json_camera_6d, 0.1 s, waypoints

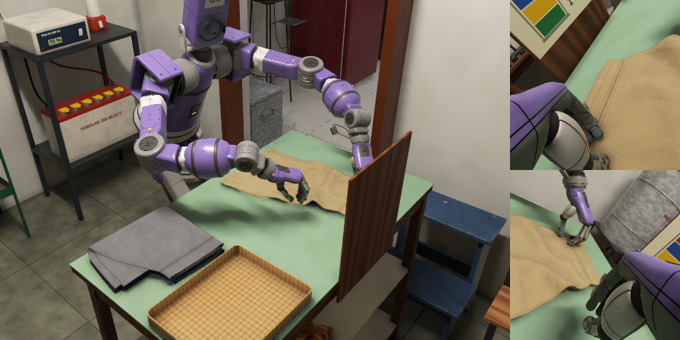R 120 84 1510, 24 82 53, 96 -28 1, 7, tips 16 37 123, 21 60 125, 4 60 124, -12 62 122. L 350 48 1667, 2 84 54, -15 -53 83, 20, tips 15 -29 124, 21 -64 125, 4 -64 125, -13 -59 122. Base. Camera 1766, -2 -84 -54
{"right": {"position": [0.120, 0.084, 1.510], "rotation": [-0.156, -0.502, 0.850, 0.959, -0.283, 0.009], "gripper": 0.007, "thumb": [0.016, 0.037, 0.123], "index": [0.021, 0.060, 0.125], "middle": [0.004, 0.060, 0.124], "ring": [-0.012, 0.062, 0.122]}, "left": {"position": [0.350, 0.048, 1.667], "rotation": [-0.988, 0.100, -0.117, -0.152, -0.529, 0.835], "gripper": 0.020, "thumb": [0.015, -0.029, 0.124], "index": [0.021, -0.064, 0.125], "middle": [0.004, -0.064, 0.125], "ring": [-0.013, -0.059, 0.122]}, "base": [0.000, 0.000, 0.000]}

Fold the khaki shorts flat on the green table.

{"right": {"position": [0.167, 0.079, 1.515], "rotation": [-0.007, -0.485, 0.875, 0.981, -0.171, -0.087], "gripper": 0.013, "thumb": [0.015, 0.032, 0.125], "index": [0.021, 0.061, 0.126], "middle": [0.004, 0.062, 0.125], "ring": [-0.013, 0.062, 0.122]}, "left": {"position": [0.350, 0.048, 1.668], "rotation": [-0.989, 0.098, -0.112, -0.147, -0.528, 0.837], "gripper": 0.021, "thumb": [0.015, -0.030, 0.123], "index": [0.021, -0.064, 0.126], "middle": [0.004, -0.064, 0.125], "ring": [-0.013, -0.059, 0.122]}, "base": [0.000, 0.000, 0.000]}
